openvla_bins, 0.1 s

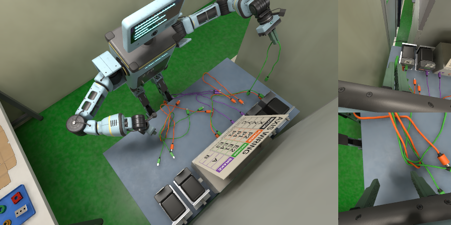R -120 108 1168, 18 27 95, 81 51 -30, 70. L 563 -377 981, 61 69 38, -73 68 -7, 4. Base. Camera 1198, -7 -43 -90

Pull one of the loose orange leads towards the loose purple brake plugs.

128 128 128 128 128 128 163 128 128 128 128 128 128 0 128 128 128
